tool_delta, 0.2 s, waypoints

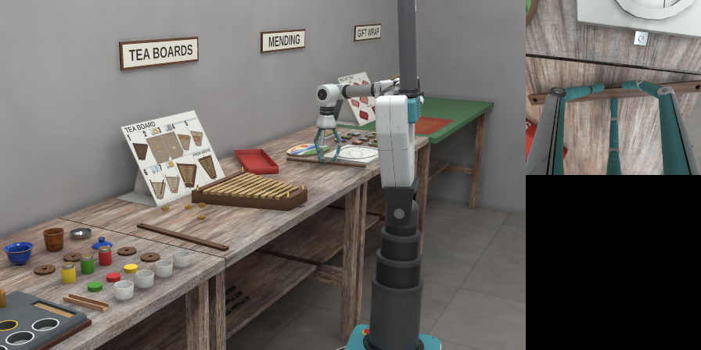R 272 660 2677, 0 100 0, 58 0 -81, 34, tips 0 -27 200, 26 11 200, -12 9 200. Base. Camera 687, 0 26 97, 100 -1 0

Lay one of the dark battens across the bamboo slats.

R483507452500500504485t500502500i495503499m513493495 B500500500
